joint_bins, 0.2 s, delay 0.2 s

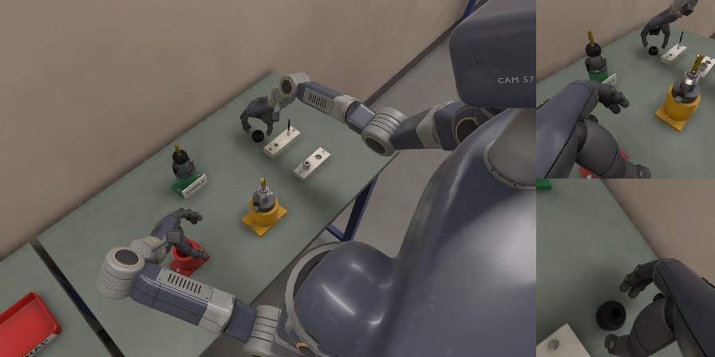R joints 17 46 -25 35 40 -48 -38, 671 -224 43, 0 0 -100, 91 42 0, 57, tips 15 11 124, 24 83 126, 7 83 125, -10 40 66, -21 39 60. L joints 20 21 7 90 49 -106 -28, 443 194 183, -28 -50 -82, -87 50 -1, 81, tips 15 1 124, 23 -95 126, 6 -94 126, -10 -41 66, -22 -39 59. Torso joints 767. Base. Camera 56 350 962, 40 -40 -82, -72 -69 -1

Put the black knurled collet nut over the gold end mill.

126 129 130 118 133 135 119 149 128 128 128 128 128 128 128 128 128 128 128 128 128 128 128 128 128 128 128 128 128 128 214 128 128 128 128 128 128 128 128 128 128 128 128 128 128 128 128 128 128 128
